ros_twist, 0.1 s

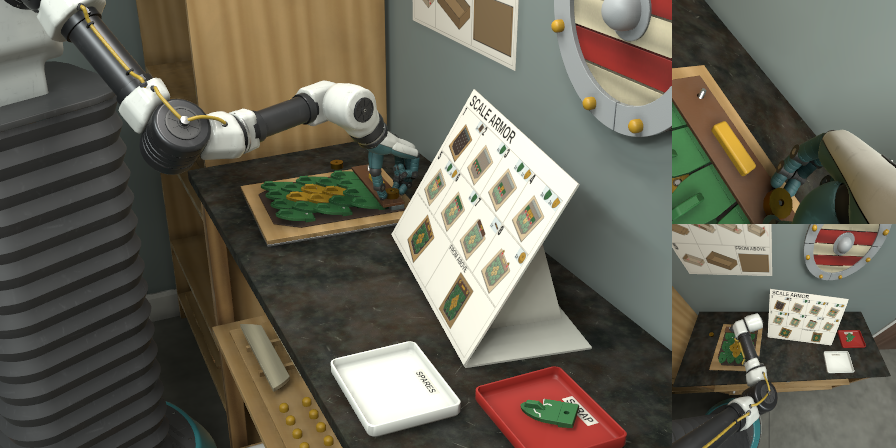R 462 -507 48, 0 -1 -100, 100 -8 0, 24, tips 15 27 124, 24 66 126, 6 66 125, -10 41 66, -22 39 59. Base. Camera -675 -1574 748, 61 66 -44, 72 -70 -4

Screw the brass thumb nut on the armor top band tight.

twist: {linear: {x: 0.002, y: 0.004, z: -0.002}, angular: {x: -0.01, y: -0.01, z: 0.47}}
gripper: {position: 0.017}
thumb: {thumb_x: 0.001, thumb_y: 0.022, thumb_z: 0.000}
index: {index_x: 0.000, index_y: -0.044, index_z: 0.001}
middle: {middle_x: 0.000, middle_y: -0.033, middle_z: 0.001}
ring: {ring_x: 0.000, ring_y: 0.000, ring_z: 0.000}
little: {little_x: 0.000, little_y: 0.000, little_z: 0.000}
cmd_vel: {linear: {x: 0.000, y: 0.000}, angular: {z: 0.00}}
